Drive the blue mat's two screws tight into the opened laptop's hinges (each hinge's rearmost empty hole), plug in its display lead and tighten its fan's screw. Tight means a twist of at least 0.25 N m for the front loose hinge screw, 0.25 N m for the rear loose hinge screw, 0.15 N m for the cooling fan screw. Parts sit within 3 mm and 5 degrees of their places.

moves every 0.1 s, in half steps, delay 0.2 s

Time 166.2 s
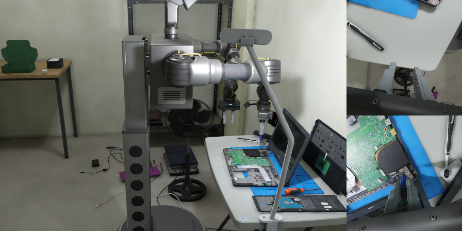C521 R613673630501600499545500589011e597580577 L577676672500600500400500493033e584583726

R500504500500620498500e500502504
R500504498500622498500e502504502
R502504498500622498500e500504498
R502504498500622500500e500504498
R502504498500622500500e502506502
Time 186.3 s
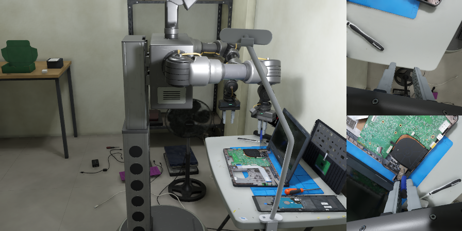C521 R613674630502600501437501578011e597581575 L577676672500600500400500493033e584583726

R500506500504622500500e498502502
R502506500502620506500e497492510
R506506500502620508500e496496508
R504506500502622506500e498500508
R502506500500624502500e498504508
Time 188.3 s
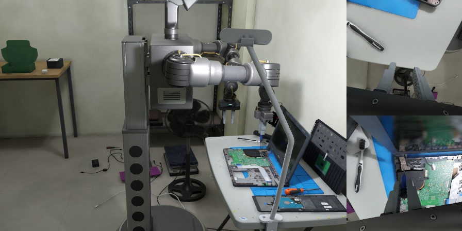C521 R613674630499600500517500401011e596584576 L577676672500600500400500492033e584583726

R500492498500496500500
R500488500500464500500
R500490500500428500500
R500492500500406500500e498468506
R500494500500400500500e501468510
R500494498500400500500
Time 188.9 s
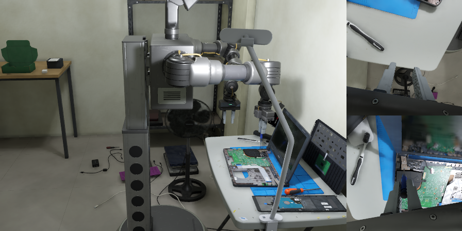C521 R613672630499600499547500412011e596580577 L577676672500600500400500493033e584583726

R498496498500402500500
R500494498500400500500e498466508
R502494500500400500500
R510494495500400500500
R515494491500406500500
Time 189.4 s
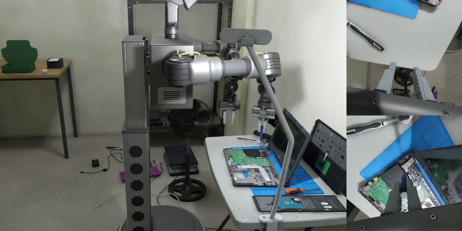C521 R613671630500600499598500479011e596572579 L577676672500600500400500493033e584583726

R513496491500440500500
hold
hold
R500500500500500500500
hold
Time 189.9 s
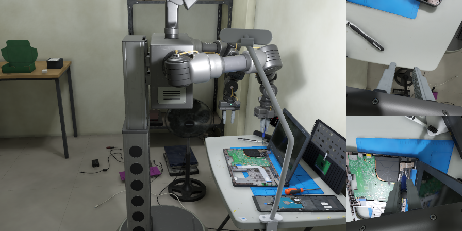C521 R615670628500600499595500532011e596568579 L577676672500600500400500493033e584583726

hold
R490506503 L507502492494494496500
R482512507 L515504483488490493500
R484516507 L526506474479484489500
R494516504 L534508468473482488497e472522540
R500514500 L538508464469480484500e467526544
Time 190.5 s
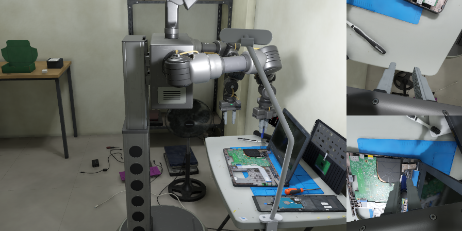C521 R613672629500600499595500532011e596570580 L580677668504600493401503486033e581585730

R502512500498502500500 L538508460469478484500
R500506500500514500500 L536506460469478484500
R500504500500528500500 L536506460469478484500
R500506500500536500500 L536504462469478482500
R500506500500538500500 L536502460469478482500
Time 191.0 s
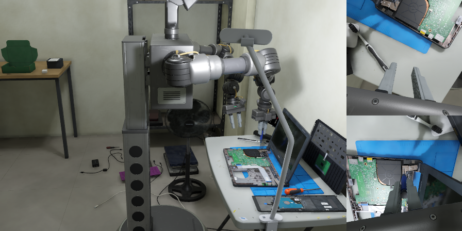C521 R613674630500600499597500524011e596572580 L589679659521593470406510466030e573593739

R500506500500538500500 L534502462469480482500
R500506498500540500500 L534502460469480482497
R500508498500538500500 L532500460469478482500
R500508498500538500500 L530498460467478482500
R500510498500538500500 L528496460469480482500
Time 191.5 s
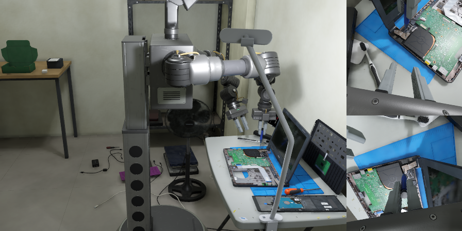C521 R613674630500600498600500491011e596575579 L598679649541578453416512447030e563607744

R500510498500540500500 L528494462469480482500e460562496
R500510498500540500500 L526492462469480482500
R500510498500540500500 L524492462467480482500
R500510500500538500500 L520492463467480482500
R500510500500538500500 L518490467469482482500
